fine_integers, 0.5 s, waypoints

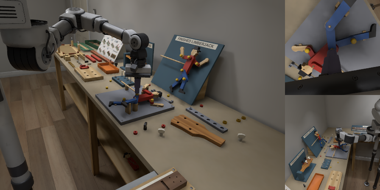R 626 -101 89, 0 0 -100, -79 61 0, 0. Base. Camera 122 -712 440, 60 68 -43, 77 -64 5
62601,-10058,8930,13902,-28147,38,0,0,0,0

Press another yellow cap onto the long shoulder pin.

65032,-10188,11680,6588,-30038,196,2600,13,-7,0
